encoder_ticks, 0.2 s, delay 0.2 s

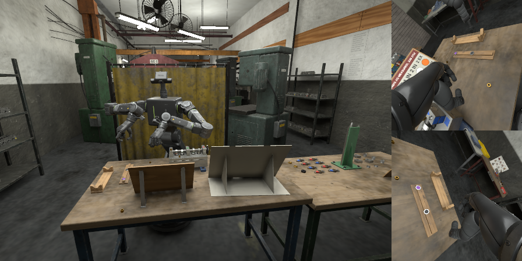R joints 96 14 -89 90 57 -103 94, 532 -46 202, -5 -10 -99, 90 -43 0, 18, tips 17 24 107, 17 70 108, 6 43 74, -10 40 66, -22 39 60. L joints 58 44 -58 129 42 -88 55, 424 121 137, 2 -1 -100, -96 27 -2, 12, tips 18 -28 106, 18 -66 108, 7 -44 74, -10 -40 64, -21 -40 57. Torso joints 288. Base. Camera 1533 757 590, -92 -28 -26, -29 96 -1
3137,2210,1041,3069,2698,873,3117,18,17,24,107,17,70,108,6,43,74,-10,40,66,-22,39,60,2706,2547,1384,3520,2522,1044,2676,12,18,-28,106,18,-66,108,7,-44,74,-10,-40,64,-21,-40,57,288,0,0,2048

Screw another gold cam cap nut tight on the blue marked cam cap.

3137,2210,1041,3069,2698,872,3117,18,17,24,107,17,70,108,7,44,73,-10,40,65,-21,38,59,2639,2410,1251,3459,2319,995,2826,12,18,-28,106,18,-66,108,7,-44,73,-10,-40,66,-22,-40,59,288,0,0,2048
